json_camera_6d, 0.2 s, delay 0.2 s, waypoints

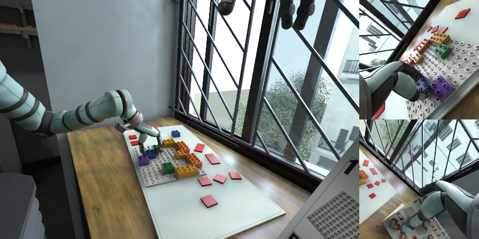R 86 -109 185, -5 94 33, 88 -11 47, 81, tips 13 -10 103, 18 89 104, 3 90 105. L -101 113 631, -6 94 33, -94 6 -34, 31, tips 13 -18 104, 19 -62 105, 5 -61 105. Camera 356, 5 -94 -33
{"right": {"position": [0.086, -0.109, 0.185], "rotation": [-0.476, -0.313, 0.822, 0.878, -0.111, 0.466], "gripper": 0.081, "thumb": [0.013, -0.010, 0.103], "index": [0.018, 0.089, 0.104], "middle": [0.003, 0.090, 0.105]}, "left": {"position": [-0.101, 0.113, 0.631], "rotation": [0.340, 0.334, -0.879, -0.939, 0.062, -0.339], "gripper": 0.031, "thumb": [0.013, -0.018, 0.104], "index": [0.019, -0.062, 0.105], "middle": [0.005, -0.061, 0.105]}}

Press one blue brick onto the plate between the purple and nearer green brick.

{"right": {"position": [0.086, -0.109, 0.185], "rotation": [-0.476, -0.313, 0.822, 0.878, -0.111, 0.466], "gripper": 0.081, "thumb": [0.013, -0.010, 0.103], "index": [0.018, 0.089, 0.104], "middle": [0.003, 0.090, 0.105]}, "left": {"position": [-0.093, 0.080, 0.637], "rotation": [0.331, 0.335, -0.882, -0.942, 0.062, -0.330], "gripper": 0.046, "thumb": [0.013, -0.011, 0.104], "index": [0.020, -0.070, 0.105], "middle": [0.005, -0.070, 0.105]}}
